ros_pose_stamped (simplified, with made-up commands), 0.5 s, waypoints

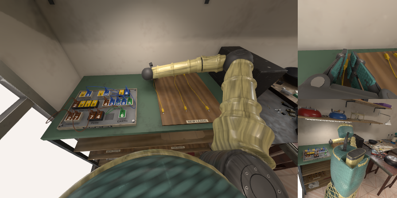R 823 -381 40, 64 -58 -50, -67 -74 0, 11. Base. Head -22 46. Camera 124 -31 525, 64 -26 -72, -38 -93 0
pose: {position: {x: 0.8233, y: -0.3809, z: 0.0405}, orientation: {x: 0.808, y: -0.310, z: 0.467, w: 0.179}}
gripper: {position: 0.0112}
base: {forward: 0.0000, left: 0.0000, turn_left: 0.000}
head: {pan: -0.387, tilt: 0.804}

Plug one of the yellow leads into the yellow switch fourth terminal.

pose: {position: {x: 0.8206, y: -0.3773, z: 0.0704}, orientation: {x: 0.810, y: -0.309, z: 0.466, w: 0.179}}
gripper: {position: 0.0000}
head: {pan: -0.385, tilt: 0.804}
